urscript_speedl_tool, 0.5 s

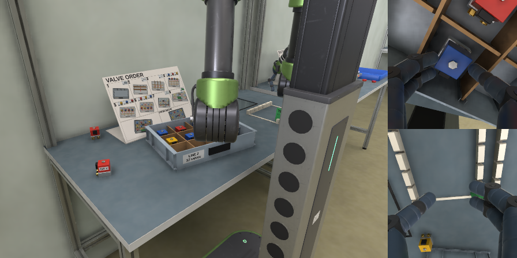R 454 360 1332, 0 100 0, 69 0 -73, 44, tips 0 -31 146, 12 30 147, -12 30 147. L 116 450 937, -2 100 -1, 54 2 84, 40, tips 0 30 145, 12 -26 147, -12 -29 146. Base. Camera 512, 0 41 91, 100 -1 0

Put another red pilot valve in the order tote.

speedl(in_tool([0.000, 0.001, 0.000, 0.00, 0.00, 0.00]), a=5) # right
rq_move(168) # right
set_thumb([0.000, 0.000, 0.000]) # right
set_index([0.000, 0.000, 0.000]) # right
set_middle([0.000, 0.000, 0.000]) # right
speedl(in_tool([0.133, -0.143, -0.063, -0.04, 0.03, -0.25]), a=5) # left
rq_move(168) # left
set_thumb([0.000, 0.002, 0.002]) # left
set_index([0.000, -0.007, 0.000]) # left
set_middle([0.000, 0.000, 0.000]) # left
set_base([0.000, 0.000, 0.000])
